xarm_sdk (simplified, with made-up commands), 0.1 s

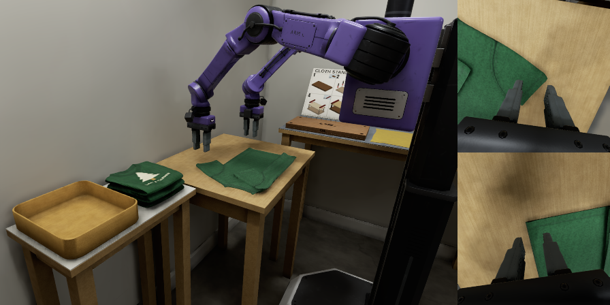R 534 -189 803, -1 0 -100, -100 0 1, 31. L 600 98 805, -2 0 -100, 100 -5 -2, 36. Base. Camera 27 920 1149, 46 -82 -34, -87 -50 4
right.set_servo_cartesian([533.9, -189.2, 803.2, 179.2, -0.3, -90.0])
right.set_gripper_position(279)
left.set_servo_cartesian([600.3, 98.0, 804.9, -179.0, 0.1, 87.3])
left.set_gripper_position(324)
base.move(0.0, 0.0, 0.0)

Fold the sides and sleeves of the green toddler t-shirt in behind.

right.set_servo_cartesian([534.5, -189.0, 785.1, 178.8, 0.0, -90.0])
left.set_servo_cartesian([607.6, 92.8, 784.9, -179.1, 0.1, 89.3])
